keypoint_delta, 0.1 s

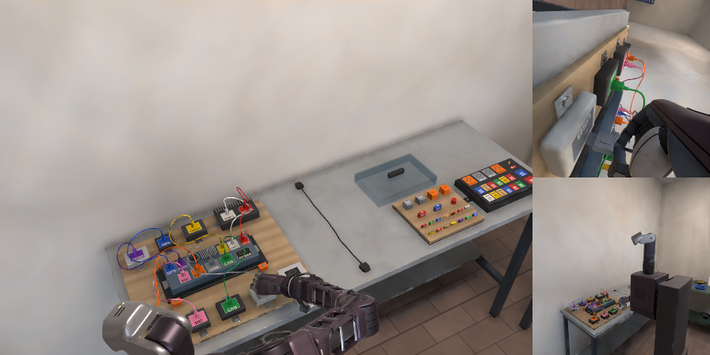R -92 1239 945, -39 45 80, -92 -15 -36, 0, tips 14 31 90, 16 44 91, 5 38 53, -8 35 48, -18 34 43. Base. Camera 1311, -4 65 75, 100 6 0

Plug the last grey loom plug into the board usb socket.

R502505498505498504497497501t502511494i502490494m500500500r500500500l500500500 B500500500
